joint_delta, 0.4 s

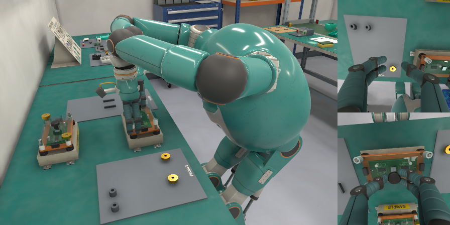R joints 125 47 -72 113 103 -91 5, 407 -8 919, 1 2 -100, 1 100 2, 19, tips 0 -19 145, 12 16 146, -12 17 146. L joints 125 77 -77 114 -71 92 -24, 459 195 951, 0 0 -100, 1 -100 0, 31, tips 0 25 146, 12 -23 147, -12 -24 147. Torso joints 364. Base. Camera 520 891 1347, -21 -86 -46, -96 26 -5

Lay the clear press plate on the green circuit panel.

R484497481507478520502502t500498500i500502500m500502500 L498499499500499498500501t500500500i500500500m500500500 T501
